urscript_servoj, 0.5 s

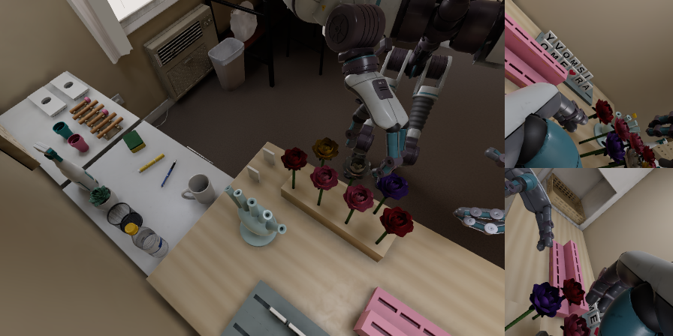R joints 6 139 47 112 110 -31 5, 743 -86 295, 33 -1 -94, 59 78 19, 76, tips 22 10 153, 30 106 155, 6 106 155. L joints 77 48 -13 116 97 -65 82, 696 146 249, -17 -97 -15, -93 11 34, 119, tips 21 14 152, 30 -130 154, 6 -130 154. Torso joints 277. Base. Camera 1133 -103 807, -43 -32 -84, -45 89 -11
servoj([0.0967, 2.4255, 0.8161, 1.9482, 1.9178, -0.5459, 0.0921]) # right
rq_move(92) # right
set_thumb([0.022, 0.010, 0.153]) # right
set_index([0.030, 0.106, 0.155]) # right
set_middle([0.006, 0.106, 0.155]) # right
servoj([1.3477, 0.8401, -0.2346, 2.0242, 1.6928, -1.1373, 1.4236]) # left
rq_move(0) # left
set_thumb([0.021, 0.014, 0.152]) # left
set_index([0.030, -0.130, 0.154]) # left
set_middle([0.006, -0.130, 0.154]) # left
set_torso([0.277])
set_base([0.000, 0.000, 0.0000])

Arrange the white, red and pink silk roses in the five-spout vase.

servoj([0.0776, 2.3869, 0.8308, 1.9906, 1.8449, -0.5553, 0.1546]) # right
rq_move(101) # right
set_thumb([0.022, 0.014, 0.153]) # right
set_index([0.030, 0.104, 0.155]) # right
set_middle([0.006, 0.104, 0.155]) # right
servoj([1.3506, 0.8395, -0.2359, 2.0250, 1.6915, -1.1377, 1.4264]) # left
set_thumb([0.021, 0.013, 0.152]) # left
